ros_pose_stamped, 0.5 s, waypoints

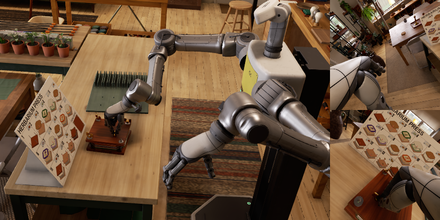R 675 8 85, 0 0 -100, 100 7 0, 0, tips 17 41 135, 18 58 136, 7 47 80, -11 43 71. L 403 615 408, 0 -1 -100, -97 -26 0, 104, tips 9 10 133, 25 -112 135, 6 -113 135, -11 -113 131. Base. Camera 507 1358 1107, -3 -83 -55, -100 0 6
right_pose: {position: {x: 0.6751, y: 0.0080, z: 0.0852}, orientation: {x: -0.684, y: -0.730, z: 0.000, w: 0.001}}
right_gripper: {position: 0.0000}
right_thumb: {thumb_x: 0.0169, thumb_y: 0.0408, thumb_z: 0.1350}
right_index: {index_x: 0.0176, index_y: 0.0576, index_z: 0.1361}
right_middle: {middle_x: 0.0067, middle_y: 0.0471, middle_z: 0.0798}
right_ring: {ring_x: -0.0106, ring_y: 0.0434, ring_z: 0.0711}
left_pose: {position: {x: 0.4029, y: 0.6148, z: 0.4081}, orientation: {x: 0.794, y: -0.608, z: 0.001, w: 0.002}}
left_gripper: {position: 0.1037}
left_thumb: {thumb_x: 0.0088, thumb_y: 0.0099, thumb_z: 0.1331}
left_index: {index_x: 0.0249, index_y: -0.1124, index_z: 0.1349}
left_middle: {middle_x: 0.0065, middle_y: -0.1126, middle_z: 0.1353}
left_ring: {ring_x: -0.0114, ring_y: -0.1132, ring_z: 0.1313}
base: {forward: 0.0000, left: 0.0000, turn_left: 0.000}

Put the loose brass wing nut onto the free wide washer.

right_pose: {position: {x: 0.6748, y: 0.0075, z: 0.0887}, orientation: {x: -0.684, y: -0.730, z: 0.001, w: 0.001}}
right_thumb: {thumb_x: 0.0179, thumb_y: 0.0528, thumb_z: 0.1300}
right_index: {index_x: 0.0196, index_y: 0.0456, index_z: 0.1311}
right_middle: {middle_x: 0.0067, middle_y: 0.0472, middle_z: 0.0733}
right_ring: {ring_x: -0.0106, ring_y: 0.0435, ring_z: 0.0654}
left_pose: {position: {x: 0.4030, y: 0.6146, z: 0.4082}, orientation: {x: 0.794, y: -0.608, z: 0.001, w: 0.002}}
base: {forward: 0.0001, left: 0.0000, turn_left: 0.000}
